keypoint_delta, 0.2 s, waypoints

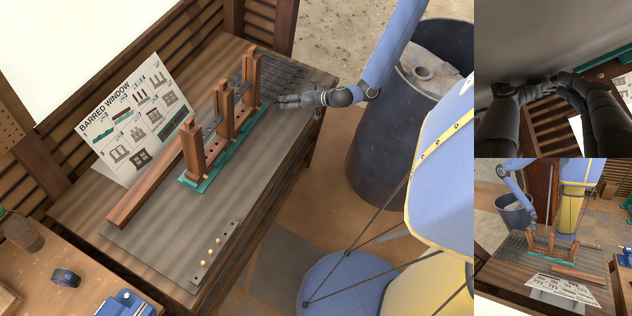R 198 1196 1083, -72 54 42, -67 -41 -61, 13, tips 0 -18 176, 15 17 178, -15 17 178. Base. Camera 1239, 0 83 56, 100 0 0

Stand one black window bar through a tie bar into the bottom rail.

R500500500497499497503502503t500501501i500498500m500498500 B500500500
